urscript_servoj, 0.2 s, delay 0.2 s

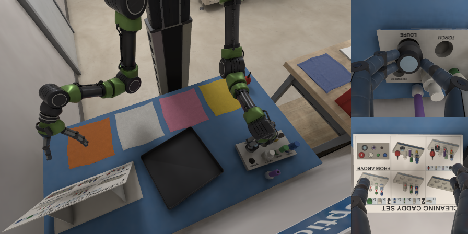R joints 64 12 117 9 -76 -145, 390 -656 1057, 55 0 -83, -8 100 -5, 126, tips 0 -75 146, 12 74 147, -12 74 147. L joints -13 30 70 -40 -100 -95, 647 163 913, 0 0 -100, 18 98 0, 33, tips 0 26 145, 12 -24 147, -12 -25 147. Torso joints 675. Base. Camera 765 -294 1738, -44 15 -88, 37 93 -3
servoj([1.1169, 0.2054, 2.0358, 0.1522, -1.3317, -2.5243]) # right
rq_move(0) # right
set_thumb([0.000, -0.075, 0.146]) # right
set_index([0.012, 0.074, 0.147]) # right
set_middle([-0.012, 0.074, 0.147]) # right
servoj([-0.2231, 0.5307, 1.2231, -0.7055, -1.7385, -1.6512]) # left
rq_move(189) # left
set_thumb([0.000, 0.026, 0.145]) # left
set_index([0.012, -0.024, 0.147]) # left
set_middle([-0.012, -0.025, 0.147]) # left
set_torso([0.675])
set_base([0.000, 0.000, 0.0000])

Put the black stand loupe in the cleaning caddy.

servoj([-0.2248, 0.5269, 1.2045, -0.7032, -1.7225, -1.6354]) # left
rq_move(218) # left
set_thumb([0.000, 0.017, 0.143]) # left
set_index([0.012, -0.018, 0.145]) # left
set_middle([-0.012, -0.017, 0.145]) # left
set_base([0.000, 0.000, 0.0001])
